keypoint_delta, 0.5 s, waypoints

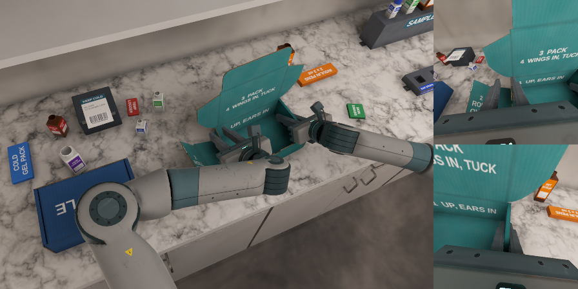R 265 844 619, -40 60 69, 87 0 50, 9. L 48 747 479, -41 54 74, 87 -3 50, 30. Base. Camera 872, 5 86 51, 100 -5 0

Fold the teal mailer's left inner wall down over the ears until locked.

R499506499502495507495495502 L392456448513496507515509507 B500500500
